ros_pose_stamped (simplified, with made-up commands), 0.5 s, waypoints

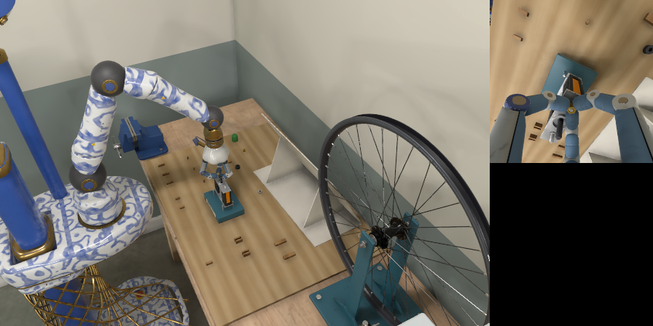R 462 -62 130, 0 0 -100, 100 -7 0, 6, tips 0 -11 132, 10 5 132, -9 6 132. Base. Camera 127 -1099 1140, 29 69 -66, 90 -42 -4
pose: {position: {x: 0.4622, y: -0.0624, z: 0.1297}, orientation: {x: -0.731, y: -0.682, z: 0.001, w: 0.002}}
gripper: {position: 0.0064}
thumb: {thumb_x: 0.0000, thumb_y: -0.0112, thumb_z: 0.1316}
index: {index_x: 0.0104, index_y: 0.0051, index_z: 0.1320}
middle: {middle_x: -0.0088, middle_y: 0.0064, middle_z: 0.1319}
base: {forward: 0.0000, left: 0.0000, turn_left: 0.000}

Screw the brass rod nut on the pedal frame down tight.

pose: {position: {x: 0.4623, y: -0.0625, z: 0.1295}, orientation: {x: -0.655, y: -0.756, z: 0.002, w: 0.001}}
gripper: {position: 0.0084}
thumb: {thumb_x: 0.0000, thumb_y: -0.0123, thumb_z: 0.1316}
index: {index_x: 0.0115, index_y: 0.0059, index_z: 0.1321}
middle: {middle_x: -0.0099, middle_y: 0.0072, middle_z: 0.1319}
base: {forward: 0.0000, left: 0.0001, turn_left: 0.000}
